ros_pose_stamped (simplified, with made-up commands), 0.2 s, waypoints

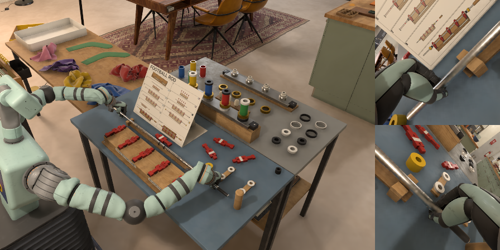R 635 -520 8, 0 0 -100, 100 -1 0, 0, tips 13 36 103, 17 43 104, 5 39 103. L 635 181 10, 0 0 -100, -100 0 0, 0, tips 13 -32 104, 17 -44 105, 3 -42 105. Base. Camera -57 -1079 1089, 53 56 -64, 73 -69 0
right_pose: {position: {x: 0.6346, y: -0.5200, z: 0.0085}, orientation: {x: -0.710, y: -0.705, z: 0.000, w: 0.001}}
right_gripper: {position: 0.0000}
right_thumb: {thumb_x: 0.0133, thumb_y: 0.0362, thumb_z: 0.1031}
right_index: {index_x: 0.0174, index_y: 0.0430, index_z: 0.1045}
right_middle: {middle_x: 0.0053, middle_y: 0.0393, middle_z: 0.1030}
left_pose: {position: {x: 0.6353, y: 0.1809, z: 0.0097}, orientation: {x: -0.707, y: 0.708, z: 0.001, w: 0.001}}
left_gripper: {position: 0.0000}
left_thumb: {thumb_x: 0.0132, thumb_y: -0.0319, thumb_z: 0.1042}
left_index: {index_x: 0.0172, index_y: -0.0439, index_z: 0.1055}
left_middle: {middle_x: 0.0032, middle_y: -0.0415, middle_z: 0.1047}
base: {forward: 0.0000, left: 0.0000, turn_left: 0.000}

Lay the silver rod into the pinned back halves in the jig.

right_pose: {position: {x: 0.6339, y: -0.5199, z: 0.0105}, orientation: {x: -0.709, y: -0.705, z: 0.000, w: 0.000}}
right_thumb: {thumb_x: 0.0173, thumb_y: 0.0634, thumb_z: 0.0877}
right_index: {index_x: 0.0161, index_y: 0.0236, index_z: 0.0937}
right_middle: {middle_x: 0.0040, middle_y: 0.0326, middle_z: 0.0990}
left_pose: {position: {x: 0.6349, y: 0.1810, z: 0.0106}, orientation: {x: -0.707, y: 0.708, z: 0.000, w: 0.001}}
left_thumb: {thumb_x: 0.0172, thumb_y: -0.0615, thumb_z: 0.0872}
left_index: {index_x: 0.0156, index_y: -0.0241, index_z: 0.0935}
left_middle: {middle_x: 0.0043, middle_y: -0.0325, middle_z: 0.0988}
base: {forward: 0.0000, left: -0.0001, turn_left: 0.000}
